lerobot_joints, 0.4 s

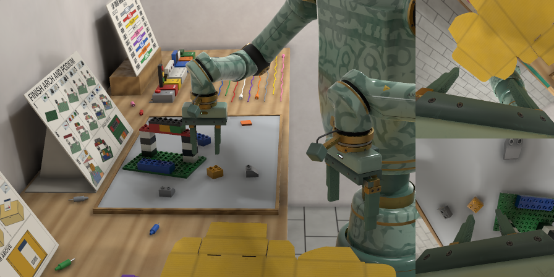R joints 23 41 -34 116 90 -129 25, 379 -256 80, 3 -1 -100, 90 -44 3, 48. L joints 44 75 -54 133 105 -106 88, 318 320 168, 0 0 -100, -1 -100 0, 110. Torso joints 387. Base. Camera 905 1207 736, -32 -87 -37, -93 36 -6
{"right_j1.pos": 23.3, "right_j2.pos": 41.1, "right_j3.pos": -34.2, "right_j4.pos": 115.8, "right_j5.pos": 90.2, "right_j6.pos": -128.9, "right_j7.pos": 25.3, "right_grip.pos": 43, "left_j1.pos": 43.5, "left_j2.pos": 75.1, "left_j3.pos": -54.2, "left_j4.pos": 133.2, "left_j5.pos": 105.1, "left_j6.pos": -106.1, "left_j7.pos": 87.6, "left_grip.pos": 100, "t1.pos": 387.2, "forward.pos": 0.0, "left.pos": 0.0, "turn_left.pos": 0.0}

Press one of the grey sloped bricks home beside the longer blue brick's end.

{"right_j1.pos": 20.9, "right_j2.pos": 41.4, "right_j3.pos": -35.8, "right_j4.pos": 121.5, "right_j5.pos": 90.8, "right_j6.pos": -130.4, "right_j7.pos": 2.7, "right_grip.pos": 43, "left_j1.pos": 43.5, "left_j2.pos": 75.1, "left_j3.pos": -54.2, "left_j4.pos": 133.2, "left_j5.pos": 105.0, "left_j6.pos": -106.1, "left_j7.pos": 87.6, "left_grip.pos": 100, "t1.pos": 387.5, "forward.pos": 0.0, "left.pos": 0.0, "turn_left.pos": 0.0}
